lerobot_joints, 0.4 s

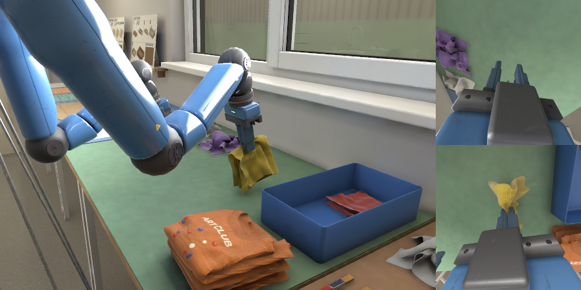R joints -26 29 92 -6 -109 24, 577 8 914, 22 1 -97, 1 -100 -1, 4. L joints 14 1 124 5 -107 -102, 464 297 876, 31 0 -95, -95 0 -31, 31. Torso joints 638. Base. Camera 41 -688 1209, 51 80 -32, 84 -54 0
{"right_j1.pos": -26.3, "right_j2.pos": 28.8, "right_j3.pos": 91.8, "right_j4.pos": -5.5, "right_j5.pos": -108.7, "right_j6.pos": 23.8, "right_grip.pos": 5, "left_j1.pos": 14.5, "left_j2.pos": 0.8, "left_j3.pos": 123.5, "left_j4.pos": 4.7, "left_j5.pos": -107.0, "left_j6.pos": -102.3, "left_grip.pos": 33, "t1.pos": 638.4, "forward.pos": 0.0, "left.pos": 0.0, "turn_left.pos": 0.0}

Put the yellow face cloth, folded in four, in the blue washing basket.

{"right_j1.pos": -19.6, "right_j2.pos": 27.4, "right_j3.pos": 93.3, "right_j4.pos": -2.3, "right_j5.pos": -108.7, "right_j6.pos": 18.5, "right_grip.pos": 6, "left_j1.pos": 14.5, "left_j2.pos": 0.8, "left_j3.pos": 123.5, "left_j4.pos": 4.7, "left_j5.pos": -107.0, "left_j6.pos": -102.4, "left_grip.pos": 33, "t1.pos": 638.4, "forward.pos": -0.1, "left.pos": 0.0, "turn_left.pos": 0.0}
